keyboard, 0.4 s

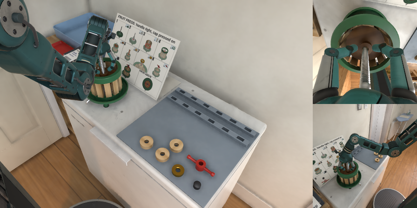R -238 629 859, 0 100 0, 42 0 -91, 42, tips 0 -30 152, 26 15 152, -25 15 152. Base. Camera 789, 1 71 71, 100 -1 0

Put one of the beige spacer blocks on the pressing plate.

> r65 z18 thumb 0 -8 1 index 7 4 1 middle -7 4 1
